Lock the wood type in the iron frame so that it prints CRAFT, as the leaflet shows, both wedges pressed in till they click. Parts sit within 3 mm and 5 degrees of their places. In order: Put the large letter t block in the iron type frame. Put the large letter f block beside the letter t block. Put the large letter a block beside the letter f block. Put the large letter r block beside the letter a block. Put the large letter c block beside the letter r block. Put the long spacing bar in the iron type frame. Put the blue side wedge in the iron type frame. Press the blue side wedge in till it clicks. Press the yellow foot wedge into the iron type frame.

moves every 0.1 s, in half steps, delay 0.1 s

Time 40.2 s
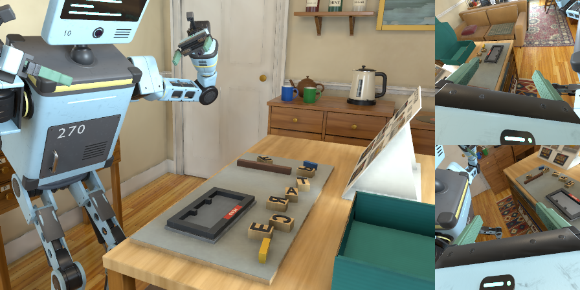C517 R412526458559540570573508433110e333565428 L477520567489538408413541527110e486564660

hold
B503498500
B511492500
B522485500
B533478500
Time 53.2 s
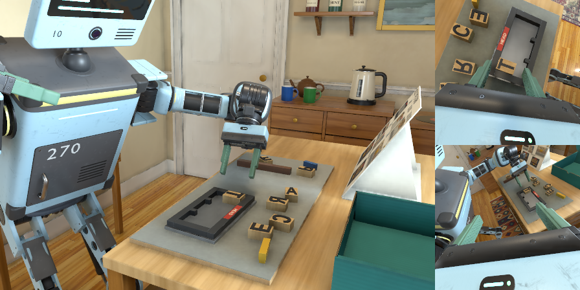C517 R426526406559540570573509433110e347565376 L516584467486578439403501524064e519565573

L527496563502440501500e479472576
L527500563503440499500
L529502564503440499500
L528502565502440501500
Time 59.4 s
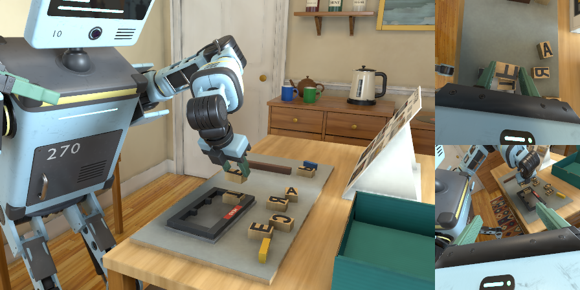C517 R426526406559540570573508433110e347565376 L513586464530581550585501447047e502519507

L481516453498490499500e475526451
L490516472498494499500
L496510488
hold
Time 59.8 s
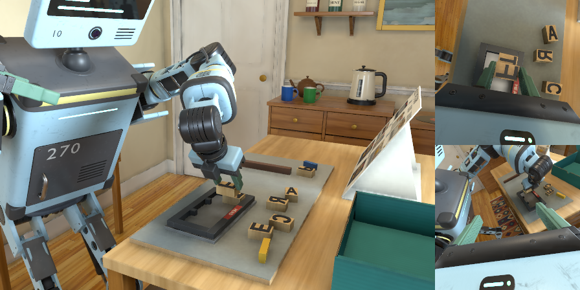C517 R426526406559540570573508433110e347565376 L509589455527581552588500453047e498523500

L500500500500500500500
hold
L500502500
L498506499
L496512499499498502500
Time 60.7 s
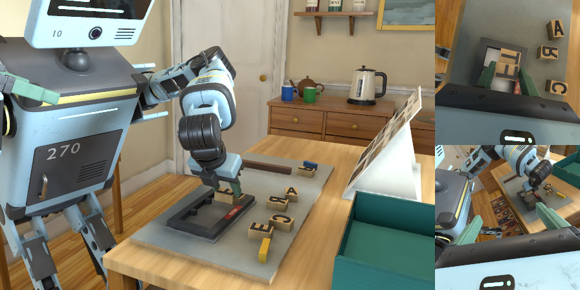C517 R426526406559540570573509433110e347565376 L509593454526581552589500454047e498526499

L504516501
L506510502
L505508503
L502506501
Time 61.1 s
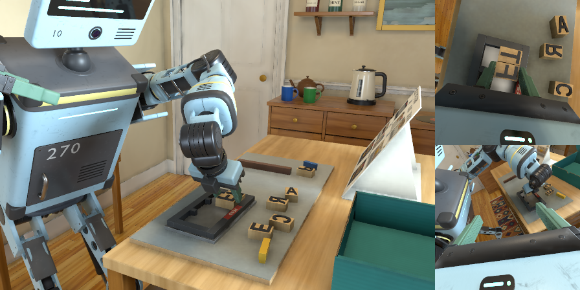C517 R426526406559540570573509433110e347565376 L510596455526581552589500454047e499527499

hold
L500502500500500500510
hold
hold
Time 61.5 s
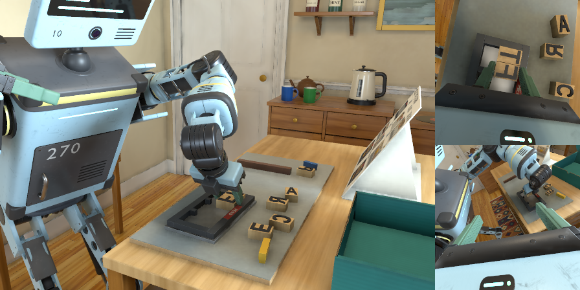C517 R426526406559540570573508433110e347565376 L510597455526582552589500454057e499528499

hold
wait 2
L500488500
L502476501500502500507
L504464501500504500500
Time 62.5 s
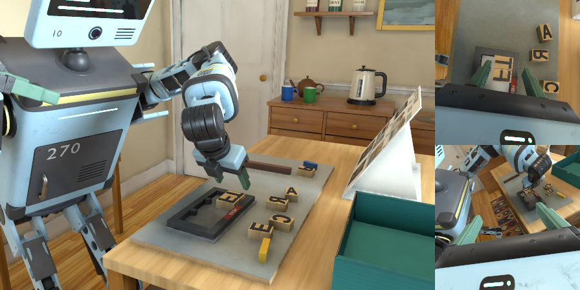C517 R426526406559540570573509433110e347565376 L515586457534581548581501442064e500520504

L566488528501554498500
L568496528503558499500
L568500528503558499500
L568502528501558498500
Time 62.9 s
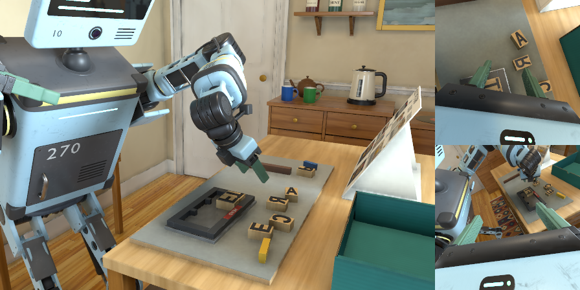C517 R426526406559540570573509433110e347565376 L529584463552580530550501413064e507516519

L566504528500558500500e543514593
L567506527500558500500e549538602
L567510527501558498500
L559512524499552497500
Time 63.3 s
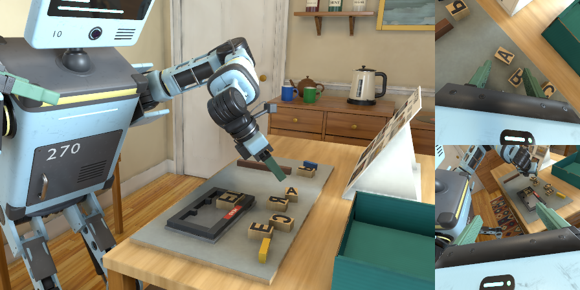C517 R426526406559540570573509433110e347565376 L544585469561579505507501400064e516521539

L545516519499542497500
L531520514500530500500
L520520509500518500500
L509512504500508500500
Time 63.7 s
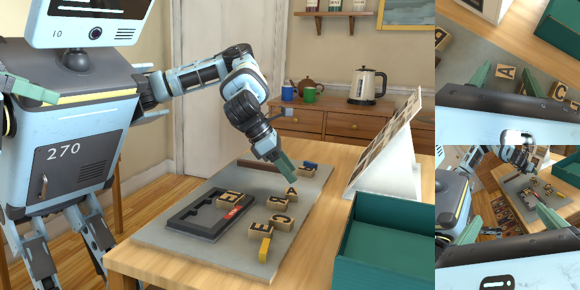C517 R426526406559540570573508433110e347565376 L552589472561578490483501401064e519524551

hold
hold
L499514497498496499500
L500530493
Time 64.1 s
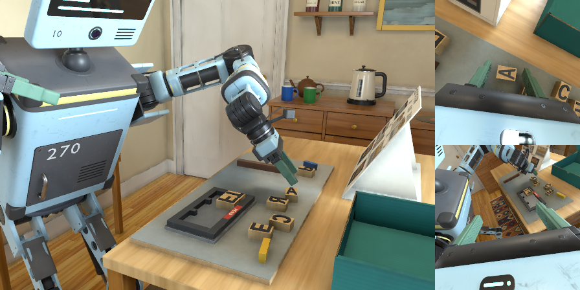C517 R426526406559540570573508433110e347565376 L552591472561578489483500401064e519525551

L499536494498496499500
L499532497
L500526500
L500516500
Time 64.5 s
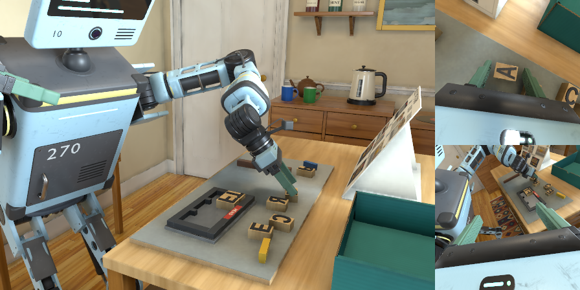C517 R426526406559540570573509433110e347565376 L552598471562578490485500401064e520529549

hold
L500502500
L500500500499500502472
hold
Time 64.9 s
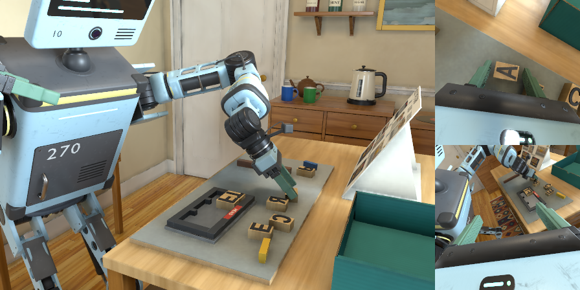C517 R426526406559540570573508433110e347565376 L552599471562578490485499401060e520529549

L500500500500500500500
Le498492496
hold
hold
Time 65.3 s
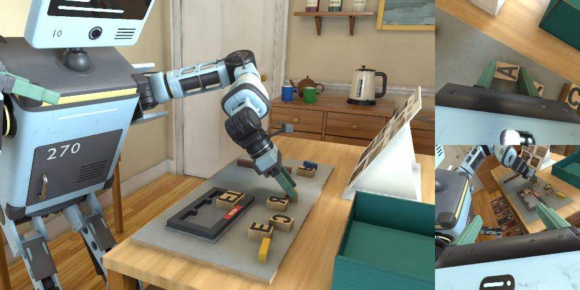C517 R426526406559540570573508433110e347565376 L552599471562578490485499401047e520528548

hold
L500488500
L500476500
L498464499500504500500
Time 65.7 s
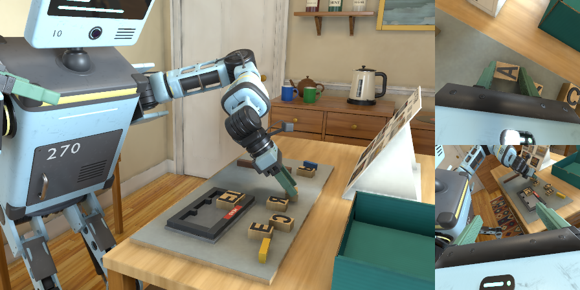C517 R426526406559540570573509433110e347565376 L552596471562578490485499401047e520527549

L493456495500510500500
L481456489500520500500
L469460481500534500500e500500529
L458468473502550501500e501508537
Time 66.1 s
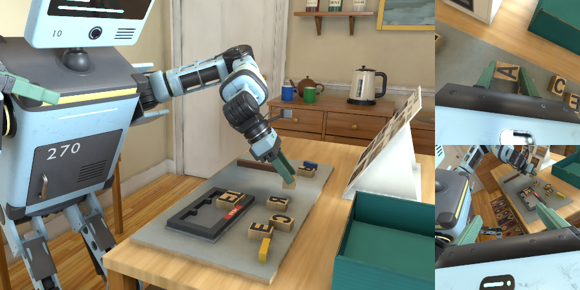C517 R426526406559540570573509433110e347565376 L548587469559578480469499405047e519525554

L449476468502560501500e499504536
L443486466499564502500e499506533
L442496465499564502500e500506529
L441502466499564502500e500508522
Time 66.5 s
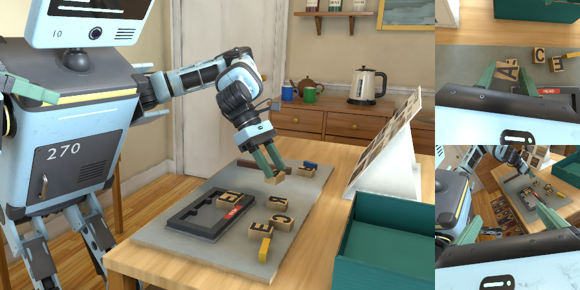C517 R426526406559540570573509433110e347565376 L536583462544578456429500429047e519526561

L442502467499564502500e500508517
L441502466502566501500
L441504466502566501500
L441506469499566502500
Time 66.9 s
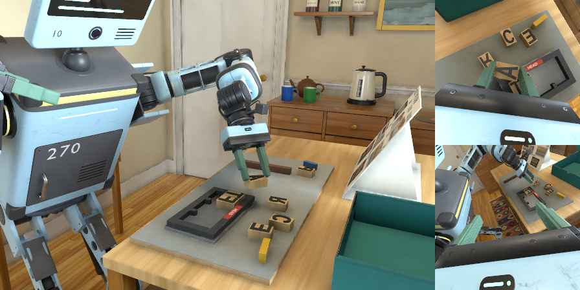C517 R426526406559540570573508433110e347565376 L523584454518578441404500471047e519528562

L441506469499566502500
L441506469500564500500
L441510469500564500500
L448514474500558500500
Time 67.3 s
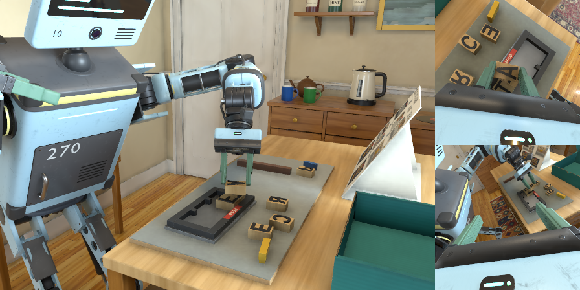C517 R426526406559540570573508433110e347565376 L510585448488578439402500519047e521533557

L456514479499548502500e505522465
L469516486499534502500
L481516492500522500500
L492510497
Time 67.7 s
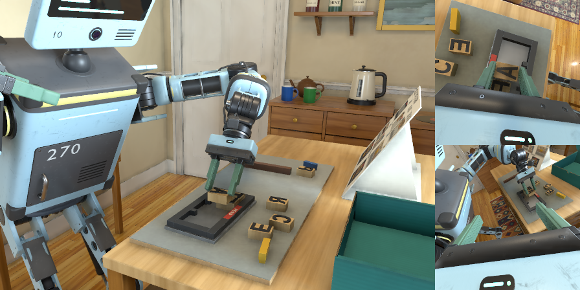C517 R426526406559540570573509433110e348565376 L503589444472578444411500545047e522538551

hold
hold
L503512502
L507522505498502499500
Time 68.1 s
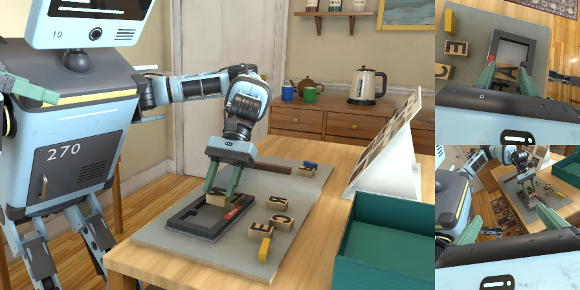C517 R426526406559540570573508433110e348565376 L503590444471578445411500546047e522539551

L507524505
L505522503
L503518502
L506512502
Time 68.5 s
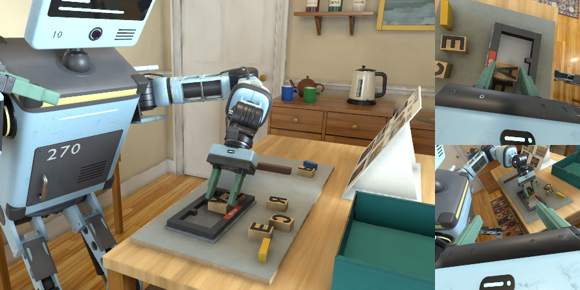C517 R426526406559540570573509433110e348565376 L504595445471578444412500547047e522541551

L506506502
L504504501
L502504501
L500504500500500500510
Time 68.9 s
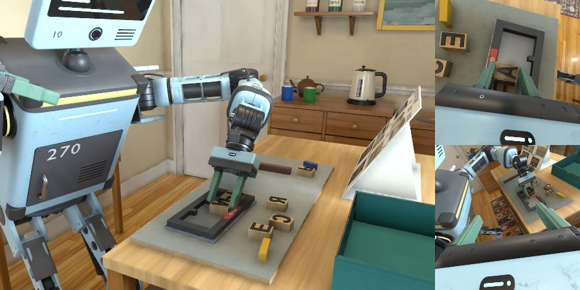C517 R426526406559540570573508433110e348565376 L505596445471578444412501547047e522542551

hold
hold
hold
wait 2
L500488500
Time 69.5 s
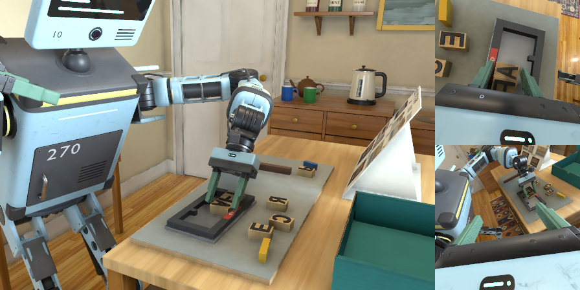C517 R426526406559540570573509433110e348565376 L505596445471578444412500547057e522542551

L500474500500498500507
L502462501500496500500
L504458501500492500500
L509464501500480500500
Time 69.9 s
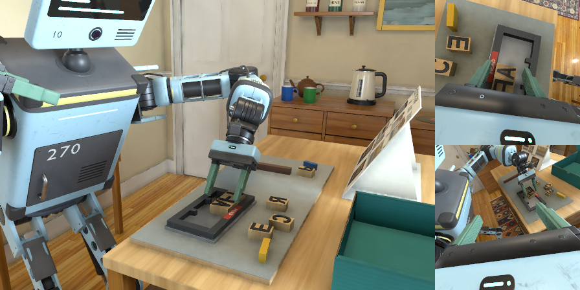C517 R426526406559540570573508433110e348565376 L506589445473578443410500544064e522539553

L513472502500468500500e493460517
L519486504500454500500e491456516
L523494506501444498500
L526500508501442498500
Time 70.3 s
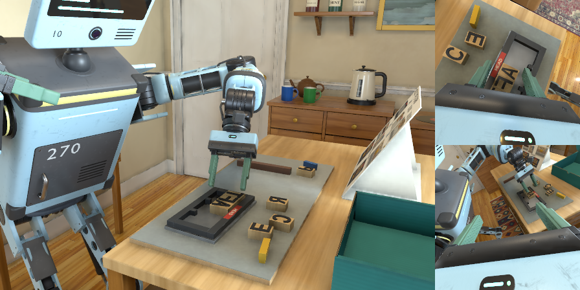C517 R426526406559540570573508433110e347565376 L509585446492578438401500513064e520530555

L526500508500440500500e496484502
L526500508500438500500e500498493
L527500507498438499500
L527498507498438499500
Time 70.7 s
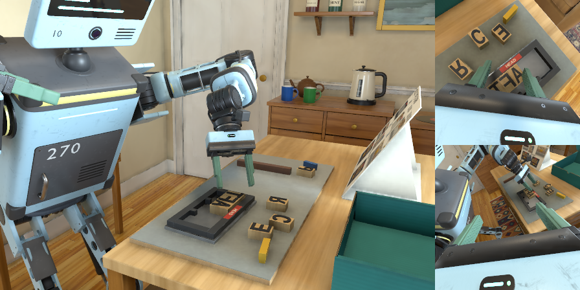C517 R426526406559540570573508433110e347565376 L515585448520578441405500468064e520528554

L526498508500436500500
L525498510500436500500e493484454
L525500510501438498500e491480450
L525500510501438498500e490484447
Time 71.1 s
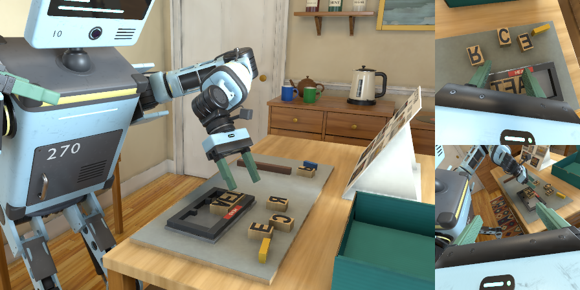C517 R426526406559540570573509433110e347565376 L521585450545578457430500428064e518525545

L525500510498438499500e489488446
L524502511498438499500
L524500511500436500500
L523500513500436500500
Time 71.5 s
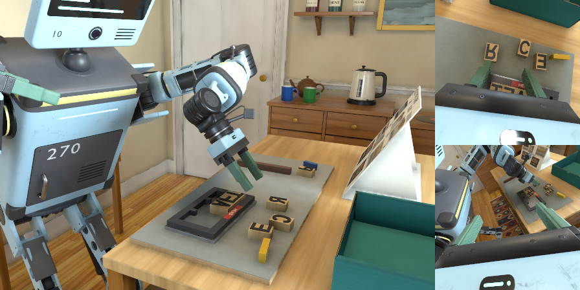C517 R426526406559540570573509433110e347565376 L526585452560578482471500404064e516524533

L521500512501440498500
L521502512501440498500e480496445
L522502510500438500500e477494445
L522500510500438500500e481506450
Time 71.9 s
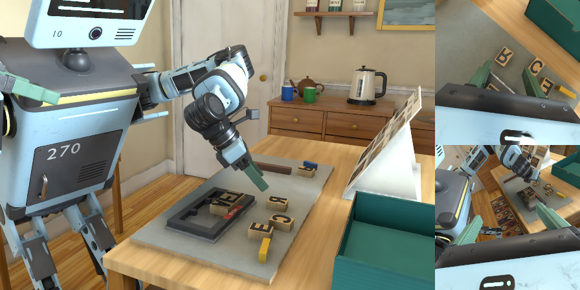C517 R426526406559540570573508433110e347565376 L531586455561578511518500402064e512523521

L521504512500438500500e483514454
L519504511500440500500e485520455
L519504511501440498500
L519506511501438498500
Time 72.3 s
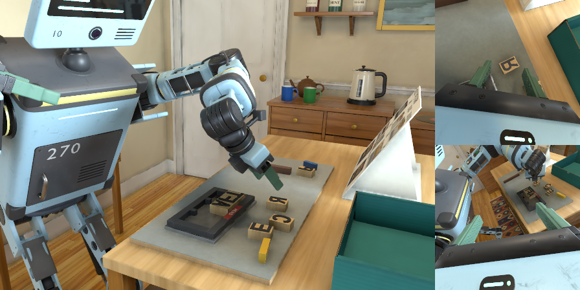C517 R426526406559540570573508433110e347565376 L535586457549578538560500420064e508528512

L518506510499438497500e478522458
L516506509498446499500
L514508507500454500500
L510510507500466500500
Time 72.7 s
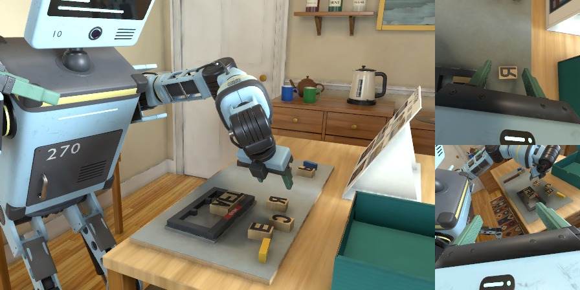C517 R426526406559540570573509433110e347565376 L539588460529578555588500452064e504534503

L505510503500480500500
L503506502501490498500
L502502501
hold
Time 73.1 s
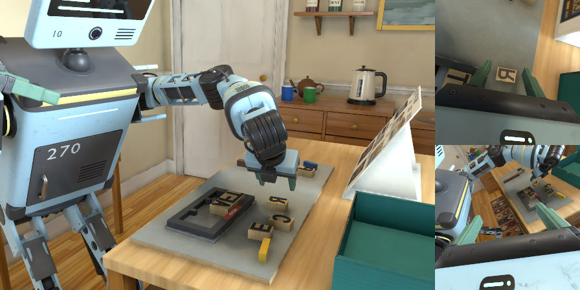C517 R426526406559540570573508433110e347565376 L540590460524578558592500462064e503537501

hold
L503516495497498501500
L504532491496496499500
L503538492
L502532497
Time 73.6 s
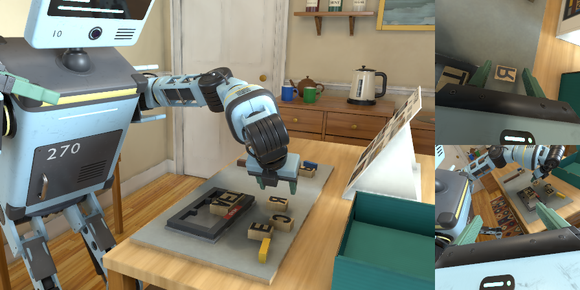C517 R426526406559540570573509433110e347565376 L540594459523579557593499463064e502540499

L500524500
L499516502
L500508500
hold
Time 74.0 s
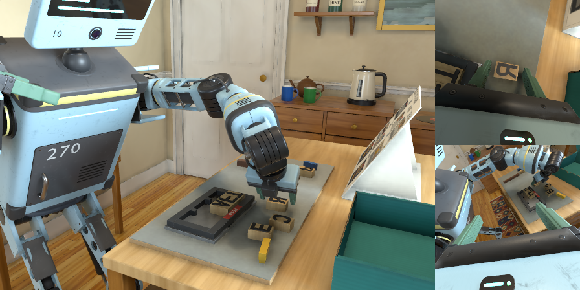C517 R426526406559540570573509433110e347565376 L540599459523579557593499463064e502542499

hold
L500500500500500500472
hold
hold
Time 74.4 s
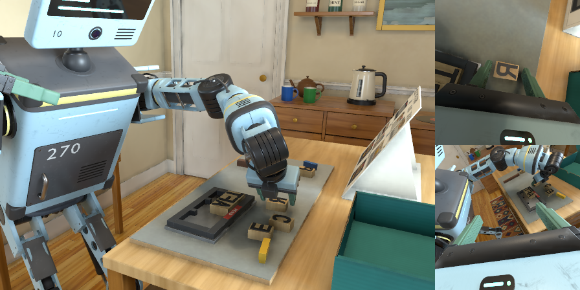C517 R426526406559540570573508433110e347565376 L540599459523579557593499463048e502542499

hold
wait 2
L500490500
L500476500
L498462499500502500500
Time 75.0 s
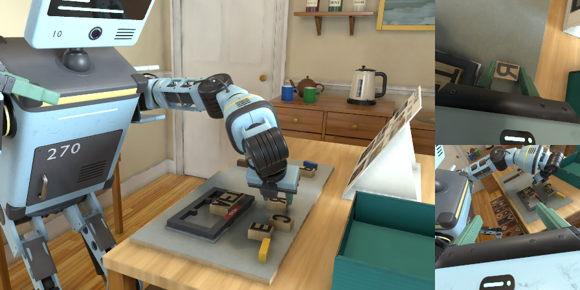C517 R426526406559540570573509433110e347565376 L540597459523579557593499463047e502541499

L496456499500508500500
L492456497500520500500
L490460493502532501500
L485470490502546501500
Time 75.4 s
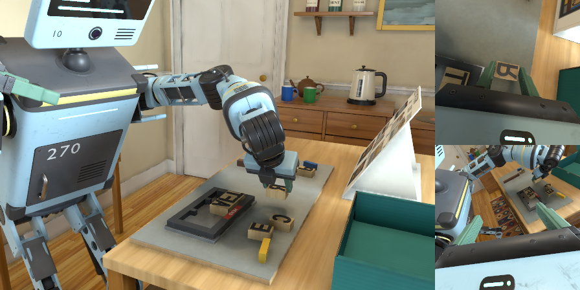C517 R426526406559540570573509433110e347565376 L539588458530579554588499453047e504533502

L480478486499558502500
L477488484499562502500
L477496484502560501500
L479500485502562501500
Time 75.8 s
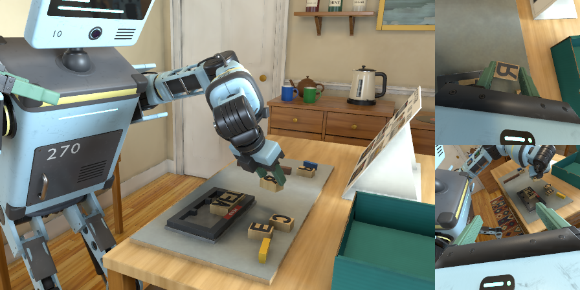C517 R426526406559540570573508433110e347565376 L535584455549579537560499420047e507526511

L479500485499562502500e513472541
L476502486499562502500
L474500485500562500500
L475502483502560501500
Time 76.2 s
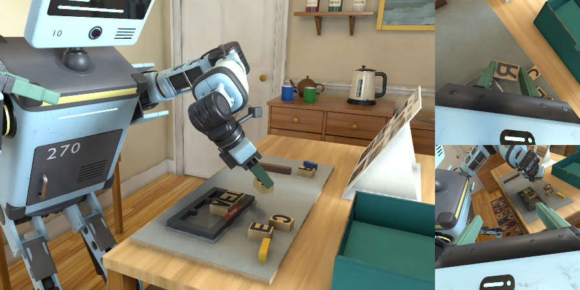C517 R426526406559540570573508433110e347565376 L529584452561579510517499401047e510521520

L475502483501560503500
L474502485499562502500
L474500485500562500500e515496549
L473500483500562500500e513498548
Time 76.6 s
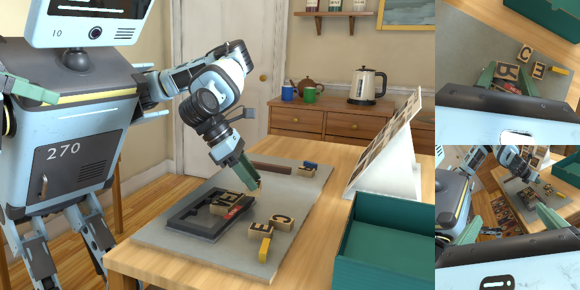C517 R426526406559540570573509433110e347565376 L524584448559579481470500405047e514520530

L473502483499562502500e513504548
L473502483501562503500
L471502485502562501500
L471502485500562500500
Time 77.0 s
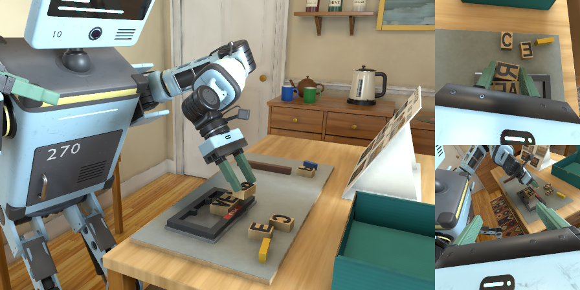C517 R426526406559540570573509433110e347565376 L518584444544579457430500429047e517522540

L471504485499562502500e509514536
L470504487501562503500e507510532
L470504487499562502500e507516525
L470504487499562502500e507520517
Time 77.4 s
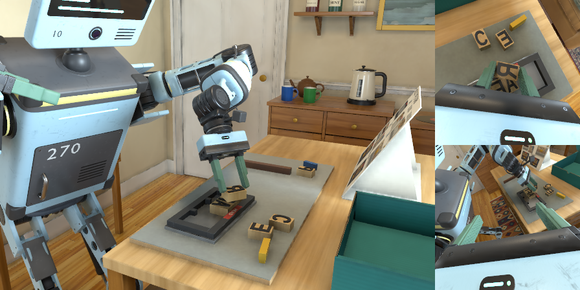C517 R426526406559540570573508433110e347565376 L511585441519579441405500468047e519525546

L472504488500564500500e508522510
L471506490500564500500
L469508488500562500500
L472510491500554500500
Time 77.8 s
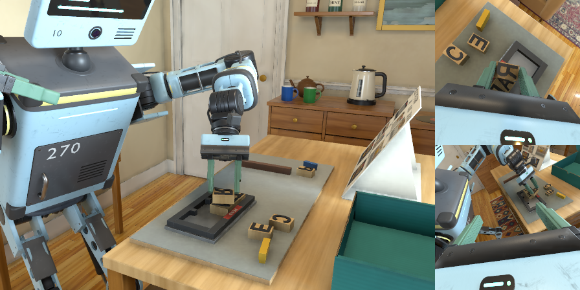C517 R426526406559540570573508433110e347565376 L505586439490578439401500515047e520532547

L477508491499546502500
L485510494499534502500
L489510498500522500500
L496506499
